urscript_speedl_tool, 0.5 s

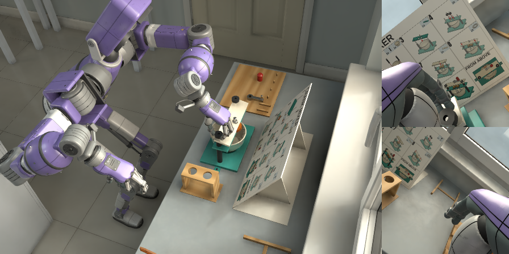R -278 1035 701, 0 100 0, 95 0 -30, 96, tips 15 -12 123, 24 104 125, 6 102 125, -10 40 65. L 5 1114 946, 0 100 0, -92 0 38, 20, tips 14 -28 124, 24 -63 125, 6 -65 125, -11 -43 56. Base. Camera 1287, -6 75 66, 100 8 0

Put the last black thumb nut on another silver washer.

speedl(in_tool([0.000, 0.000, 0.000, 0.00, 0.00, 0.00]), a=5) # right
rq_move(0) # right
set_thumb([0.000, 0.000, 0.000]) # right
set_index([0.000, 0.000, 0.000]) # right
set_middle([0.000, 0.000, 0.000]) # right
set_ring([0.000, 0.000, 0.000]) # right
speedl(in_tool([0.000, 0.000, 0.000, 0.00, 0.00, 0.00]), a=5) # left
rq_move(191) # left
set_thumb([-0.003, 0.044, 0.013]) # left
set_index([0.004, -0.024, 0.006]) # left
set_middle([0.001, -0.025, 0.009]) # left
set_ring([0.000, 0.000, 0.000]) # left
set_base([0.000, 0.000, 0.000])
